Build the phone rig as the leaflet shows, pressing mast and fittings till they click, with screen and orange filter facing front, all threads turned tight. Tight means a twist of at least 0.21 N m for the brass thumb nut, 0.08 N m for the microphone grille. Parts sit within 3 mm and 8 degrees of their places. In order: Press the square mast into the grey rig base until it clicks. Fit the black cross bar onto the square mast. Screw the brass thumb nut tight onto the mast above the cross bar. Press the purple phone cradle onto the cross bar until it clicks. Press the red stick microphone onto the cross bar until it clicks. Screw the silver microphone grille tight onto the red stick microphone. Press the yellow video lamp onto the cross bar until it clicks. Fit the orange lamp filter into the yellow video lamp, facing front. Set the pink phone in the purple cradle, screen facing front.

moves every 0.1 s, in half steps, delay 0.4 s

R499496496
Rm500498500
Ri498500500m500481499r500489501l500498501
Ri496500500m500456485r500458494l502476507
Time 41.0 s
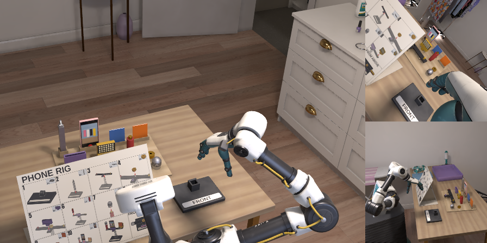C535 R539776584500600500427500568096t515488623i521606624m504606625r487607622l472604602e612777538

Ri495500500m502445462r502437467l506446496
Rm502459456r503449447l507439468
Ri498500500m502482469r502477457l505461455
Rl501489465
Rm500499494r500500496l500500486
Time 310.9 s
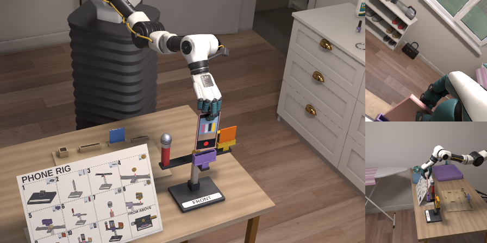C535 R533749611498600497546498411004t516536624i524556626m507554626r490543556l478542551e480722698

hold
R496496506t499515495
R494494507
hold
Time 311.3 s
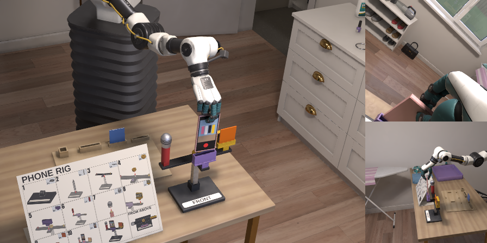C535 R533750611498600496546497411004t516536624i524556626m507554626r490543556l478542551e480723698

hold
hold
R498498505501494497500
R498502505501488497500
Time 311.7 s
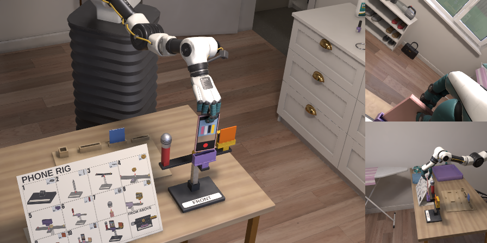C535 R533750611498600496546497411004t516536624i523555626m507554626r490543556l478542551e479724698

R495504504501490497500
R495502504501494497500
R495506504499496498500
R498510505499498498500
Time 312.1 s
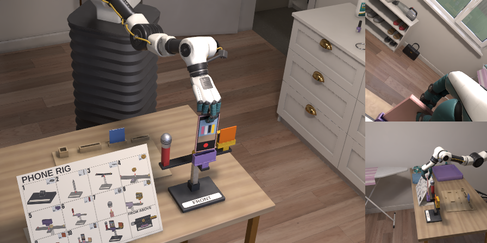C535 R533750611499600497548497412004t516536624i523555626m507554626r490543556l478542551e479724698

R498516505
R498516505
R498518505
R498518505
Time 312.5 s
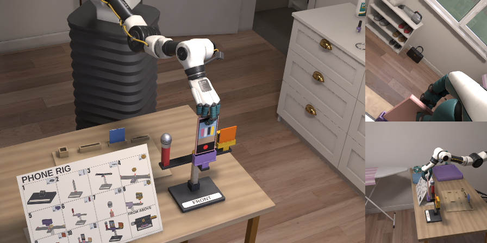C535 R533752611500600497552497415004t516536624i523555626m507554626r490543556l478542551e477726697

R498520505
R498518505
R498508505
hold
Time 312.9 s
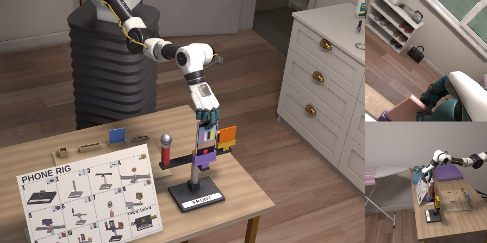C535 R533757611501600497552497415004t516536624i523555626m507554626r490543556l478542551e475728698

hold
R497496503t499508498i500496499m499496498
Rt499500500i500499500m500499500
Rt500498500i500502500m500502500
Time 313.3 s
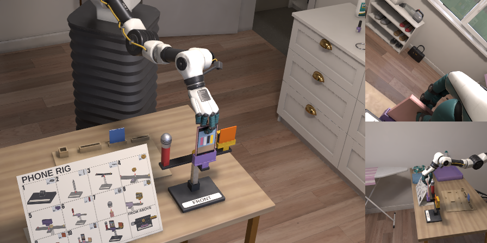C535 R533761611501600497552497415004t516536624i523555626m507554626r490543556l478542551e475730698

Rt500496500i500504500m500504500
Rt500491499i500512500m500514499r500499502l500499501
Rt500479499i500522499m500524499r500498506l500498505
Rt500483500r500499504l500499504
Ri500512500r500497504l501498504
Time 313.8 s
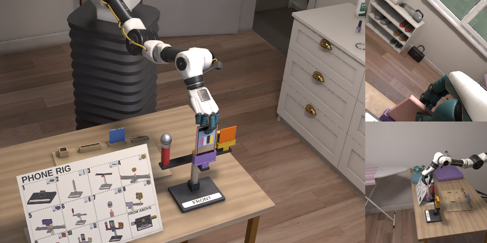C535 R533761611501600497552497415007t516534625i524557626m507555626r490543556l478542551e475730698

Rr500499505l501499504
Rm499501500l501499504
Rr500501503
Rr500500502
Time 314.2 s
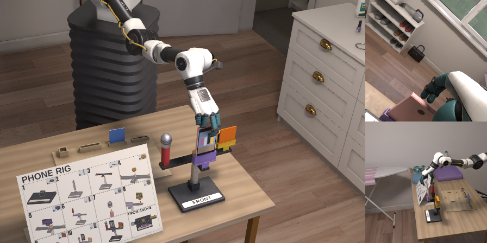C535 R533761611501600497552497415047t515516624i524577625m507578625r490541560l478540555e475730698

Rl500500501
hold
hold
hold
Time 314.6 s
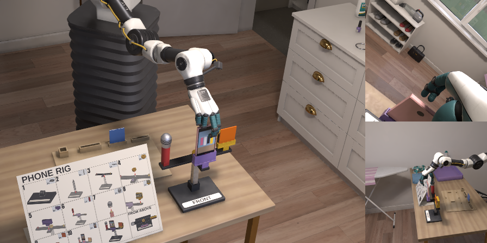C535 R533761611501600497552497415051t515514625i524580626m506580625r490540565l479539559e475730698

R498486505
R498468505
R496446508
R492426514
R481430529
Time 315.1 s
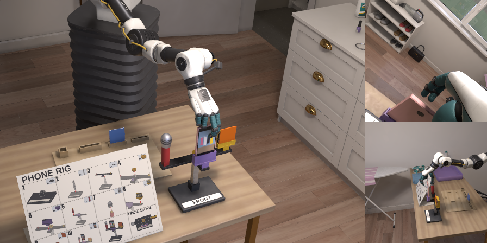C535 R533761611501600497552497415051t515514625i524580626m506580625r490540566l479539560e475730698

R469452548
R462472559
R462480563
R462482563
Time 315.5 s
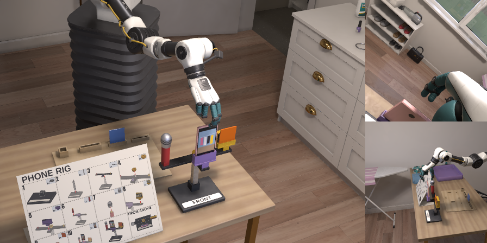C535 R532749612501600497552497415051t515514625i524580626m506580625r490540566l479539560e475728697

R468486552
R480490537
R491494521
hold
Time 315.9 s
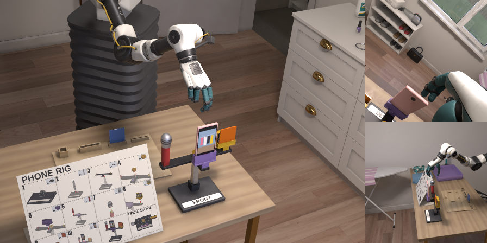C535 R525744624501600496552496415051t515514625i524580626m506580625r490540566l479539560e464737696

hold
R499498503
hold
hold
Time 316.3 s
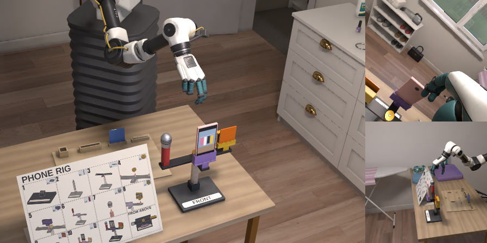C535 R521742630501600497552497415051t515514625i524580626m506580625r490540566l479539560e456741694

hold
hold
hold
hold
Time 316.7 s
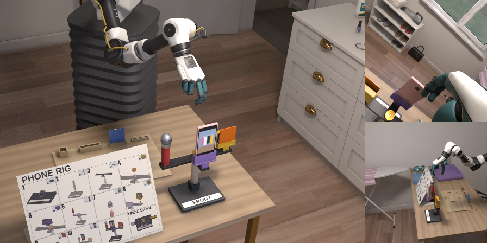C535 R521743630501600497552497415051t515514625i524580626m506580625r490540566l479539560e456740694

hold
hold
hold
hold
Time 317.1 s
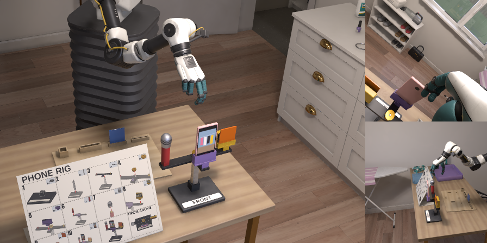C535 R521743630501600497552497415051t515514625i524580626m506580625r490540566l479539560e456740694

hold
hold
hold
hold
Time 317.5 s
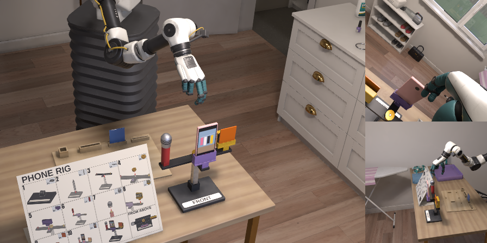C535 R521743630501600497552497415051t515514625i524580626m506580625r490540566l479539560e456740694

done
